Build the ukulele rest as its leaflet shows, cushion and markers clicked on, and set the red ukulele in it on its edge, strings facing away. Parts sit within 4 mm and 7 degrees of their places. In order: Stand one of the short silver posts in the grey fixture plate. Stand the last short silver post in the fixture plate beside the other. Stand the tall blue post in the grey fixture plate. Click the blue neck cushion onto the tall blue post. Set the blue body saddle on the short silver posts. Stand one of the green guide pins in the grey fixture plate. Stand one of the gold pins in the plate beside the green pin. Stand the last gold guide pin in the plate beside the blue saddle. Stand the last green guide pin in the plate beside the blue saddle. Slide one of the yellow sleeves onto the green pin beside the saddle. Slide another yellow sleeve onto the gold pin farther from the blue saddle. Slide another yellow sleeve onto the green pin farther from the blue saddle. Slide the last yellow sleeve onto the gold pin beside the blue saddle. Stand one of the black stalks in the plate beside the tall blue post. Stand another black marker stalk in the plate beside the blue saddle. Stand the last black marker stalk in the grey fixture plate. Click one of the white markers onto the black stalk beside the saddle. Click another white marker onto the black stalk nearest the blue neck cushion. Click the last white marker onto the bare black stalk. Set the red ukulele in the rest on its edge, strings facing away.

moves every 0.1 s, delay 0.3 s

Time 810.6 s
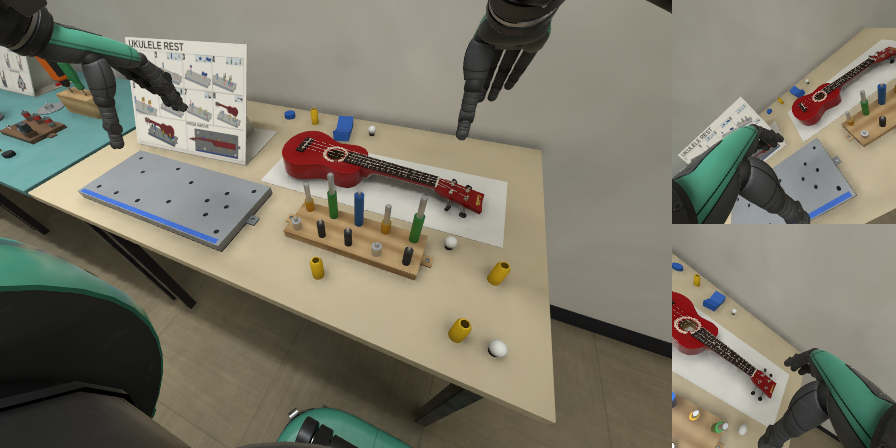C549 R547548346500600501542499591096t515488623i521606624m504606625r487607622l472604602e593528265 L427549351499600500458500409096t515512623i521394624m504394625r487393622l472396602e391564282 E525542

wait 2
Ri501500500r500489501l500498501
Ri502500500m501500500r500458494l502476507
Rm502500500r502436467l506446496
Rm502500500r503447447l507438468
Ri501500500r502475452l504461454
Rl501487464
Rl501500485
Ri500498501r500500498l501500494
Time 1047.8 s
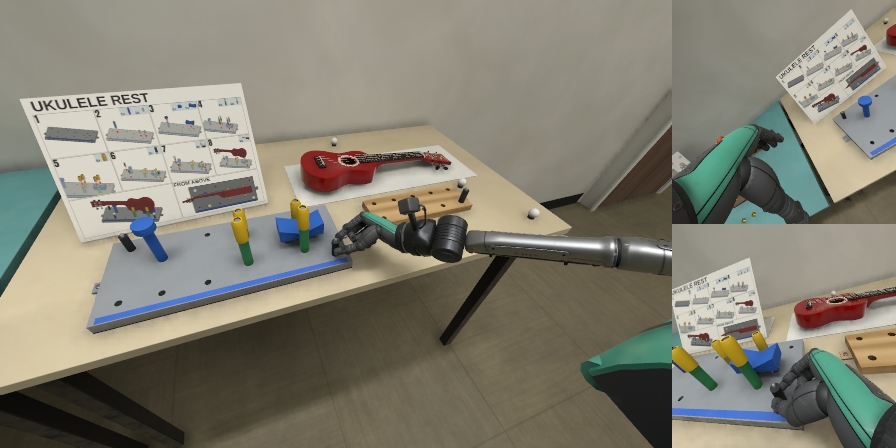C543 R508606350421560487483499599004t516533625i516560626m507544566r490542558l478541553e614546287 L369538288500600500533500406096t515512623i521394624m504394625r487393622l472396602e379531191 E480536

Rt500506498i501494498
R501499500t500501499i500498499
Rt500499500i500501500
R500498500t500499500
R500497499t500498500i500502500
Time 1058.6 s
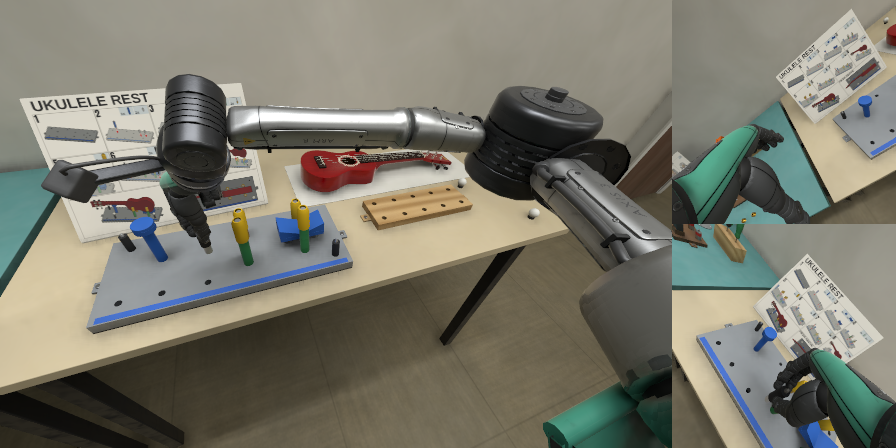C543 R446575327501600500431501572007t516534624i524557625m506557625r490543556l478542551e545532319 L370538288500600500533500406096t515512623i521394624m504394625r487393622l472396602e379531191 E480536

R477542497501496501500
R490545499
R498539500
R501527501
R501514501500500501500
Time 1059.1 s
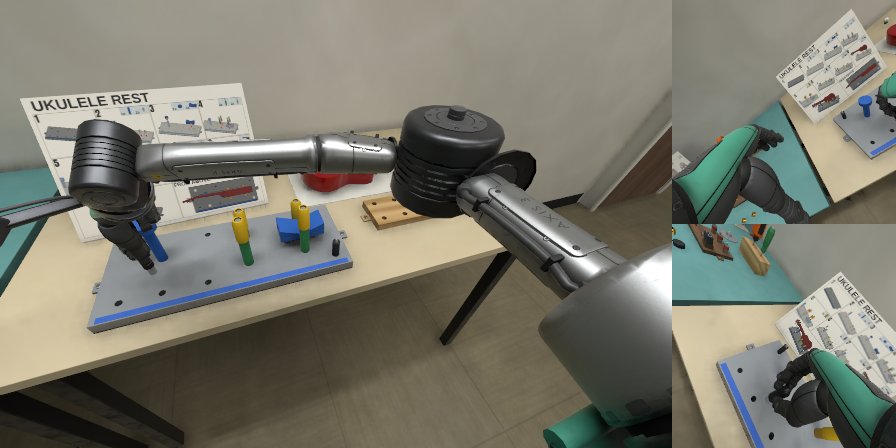C543 R427590323502600500424501565008t516534624i524557625m506557625r490543556l478542551e530539315 L370538288500600500533500406096t515512623i521394624m504394625r487393622l472396602e379531191 E480536

hold
R501500500
hold
hold
R500499500501500502500
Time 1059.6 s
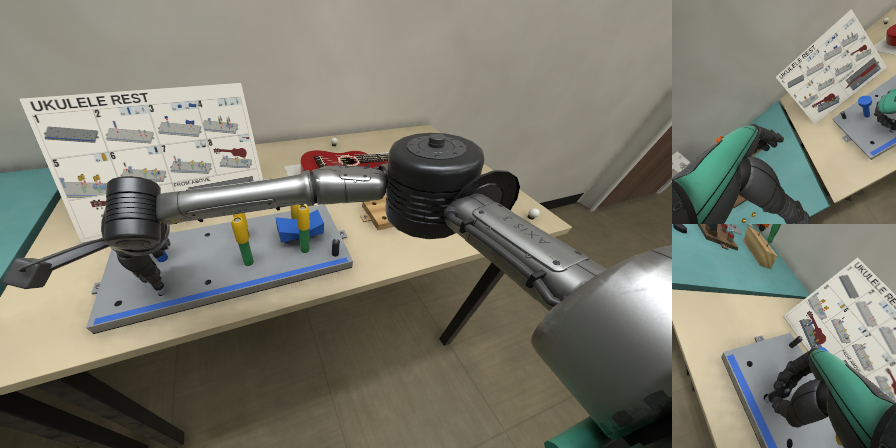C543 R426600324500600500424500565008t516534624i524557625m506557625r490543556l478542551e530543315 L369538288500600500533500406096t515512623i521394624m504394625r487393622l472396602e379531191 E480536

R499500499502500504500
R500502499
R500504499
R500505500
R500505500
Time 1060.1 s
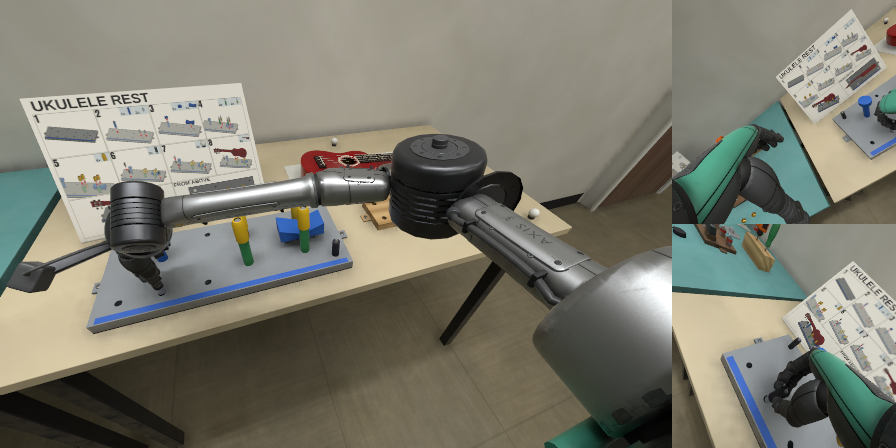C543 R426600323497600502424496565008t515534624i524557625m506557625r490543556l478542551e531544315 L369538288500600500533500406096t515512623i521394624m504394625r487393622l472396602e379531191 E480536

R500505500
R500505500
R500505500
R500505500
R501504500
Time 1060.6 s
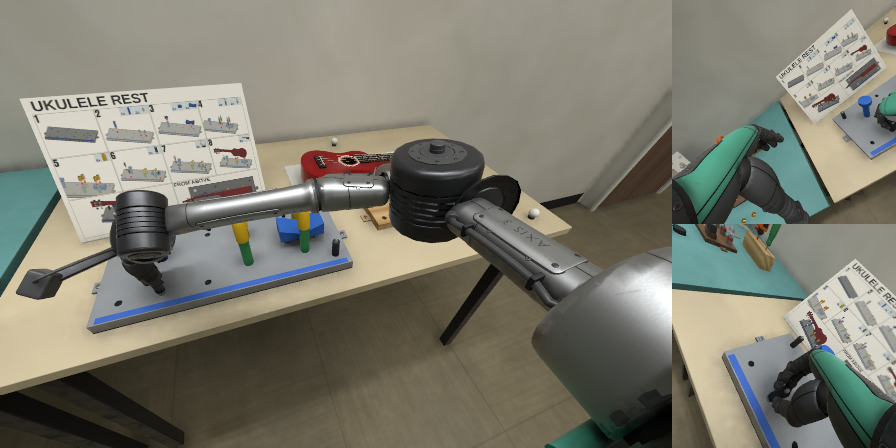C543 R426603324497600502424496565008t515534624i524557625m506557625r490543556l478542551e531545315 L369538288500600500533500406096t515512623i521394624m504394625r487393622l472396602e379531191 E480536

R501504500
hold
Ri498493497m500496499
hold
hold
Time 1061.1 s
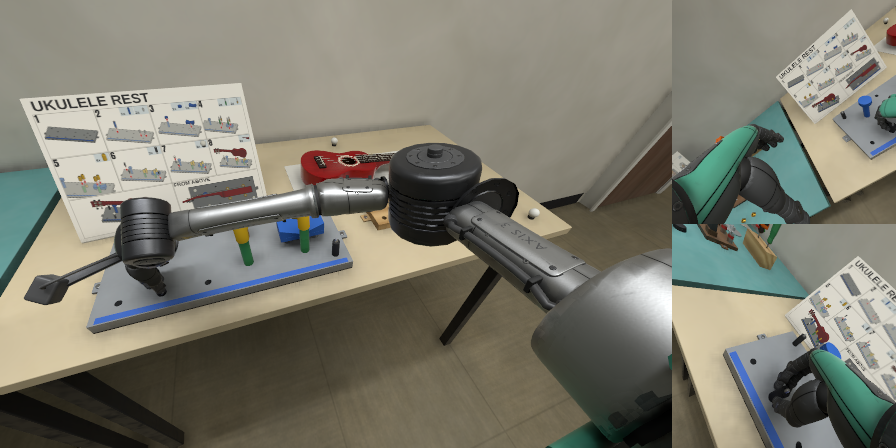C543 R426605324497600502424496565008t516534624i524557625m506557625r490543556l478542551e531546315 L369538288500600500533500406096t515512623i521394624m504394625r487393622l472396602e379531191 E480536

Rt500507498i499495498m500497499
R500500500t500502500i500498500m500499500
Rt500499500i500501500m500501500
R500498500t500499500i500501500m500502500
R501490500t500498500i500502500m500503500
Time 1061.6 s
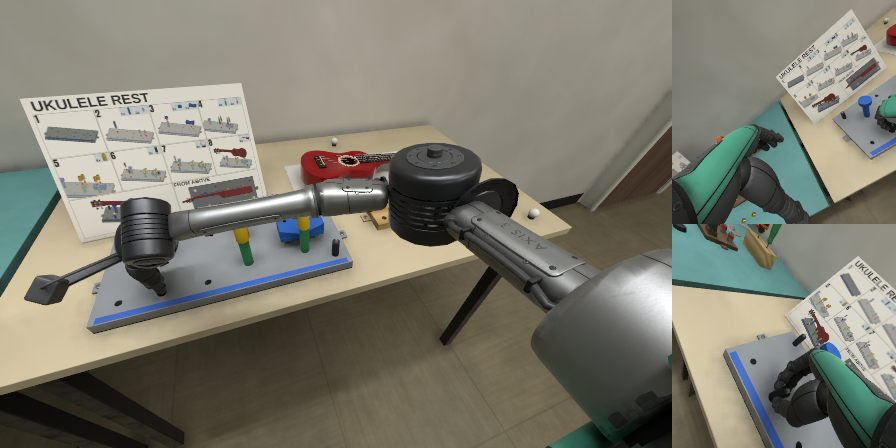C543 R426605324497600502424496565008t515534624i524557625m506557625r490543556l478542551e531546315 L369538288500600500533500406096t515512623i521394624m504394625r487393622l472396602e379531191 E480536

R501478500t500498500i500502500m500503500
R500467500t500494500i500508500m500508500r500499502l500499501
R500458500t500489500i500513500m500512500r500500504l500499504
R502452500t500485500i500517500m500516500r500499503l500499503
R505449502500501500500t500489500r500499506l501499505
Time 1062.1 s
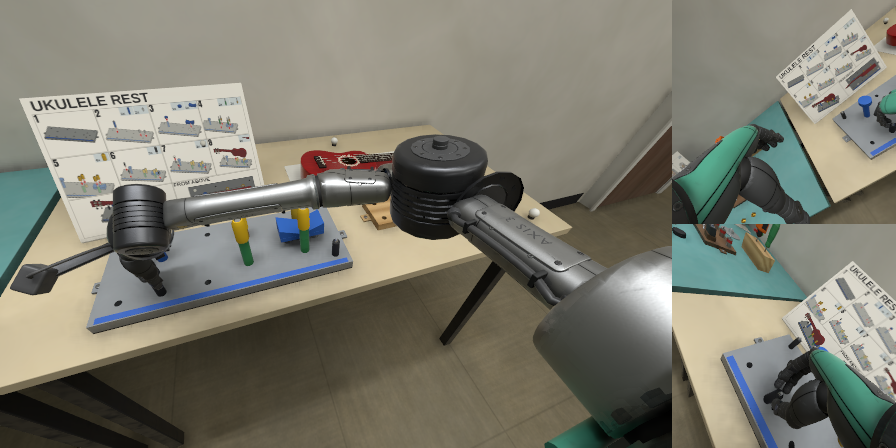C543 R426594324497600502424496565019t515529624i524563625m506563625r490542557l478541551e531542315 L369538288500600500533500406096t515512623i521394624m504394625r487393622l472396602e379531191 E480536

R517453506500503500500r500499504l501500503
R530462510499505500500r500500504l500500503
R542477513499506500500r500500502l500500502
R549490516500507499500r500500502
R552500517500508499500l501500501
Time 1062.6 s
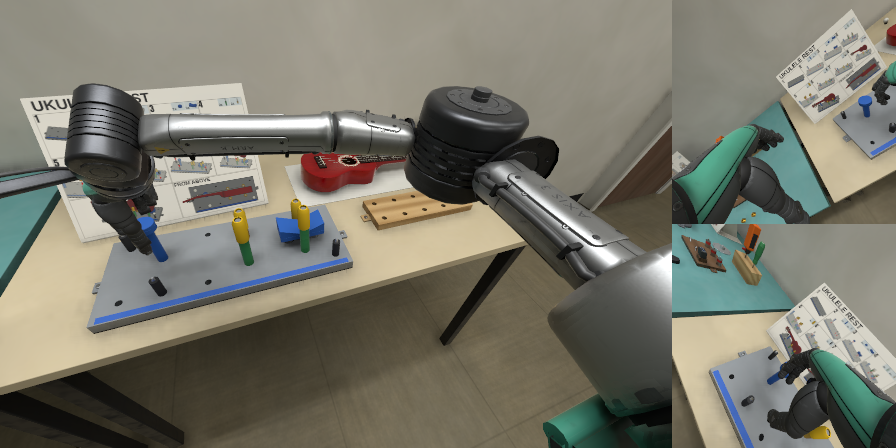C543 R433572326496600502427496568046t515516624i524578625m506577625r490541563l478540557e539530318 L370538288500600500533500406096t515512623i521394624m504394625r487393622l472396602e379531191 E480536

R551504517499508499500l501500501
R552506516499508499500r500499501
R552506516499509499500
R552506517499509499500l500499501
R552507517499509499500
